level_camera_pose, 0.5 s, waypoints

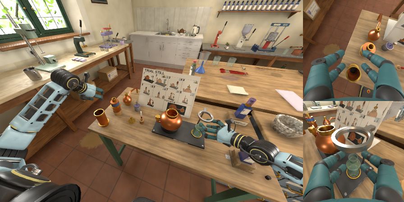R 293 461 324, -45 41 79, 87 0 49, 35, tips 19 -26 131, 19 26 131, -19 26 131, -19 -26 131. L -327 375 474, 1 82 57, 100 0 -1, 40, tips 19 28 131, 19 -28 131, -19 -28 131, -19 28 131. Base. Head 16 41. Camera 588, 0 66 75, 100 0 0
R573615331455541579587500549035t500500500i500500500m500500500r500500500 L418594368501582557600500499040t500500500i500500500m500500500r500500500 B500500500 E500500

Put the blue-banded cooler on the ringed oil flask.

R593605314470549582595505532039t500498500i500501500m500502500r500498500 L435598385501582558600500499040r500501500
